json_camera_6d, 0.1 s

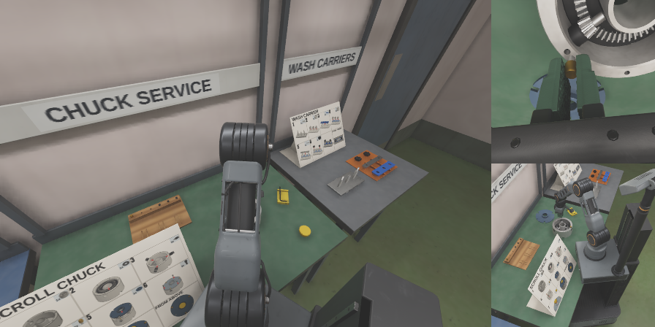R 18 127 855, 0 76 65, -85 35 -41, 10. Base. Head -59 41. Camera 765, 0 -76 -65
{"arm": {"position": [0.018, 0.127, 0.855], "rotation": [0.533, 0.547, -0.645, -0.846, 0.347, -0.406], "gripper": 0.010}, "base": [0.000, 0.000, 0.000], "head": [-1.035, 0.713]}

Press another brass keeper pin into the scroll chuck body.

{"arm": {"position": [0.024, 0.127, 0.858], "rotation": [0.533, 0.547, -0.646, -0.846, 0.349, -0.403], "gripper": 0.000}, "base": [0.000, 0.000, 0.000], "head": [-1.034, 0.713]}
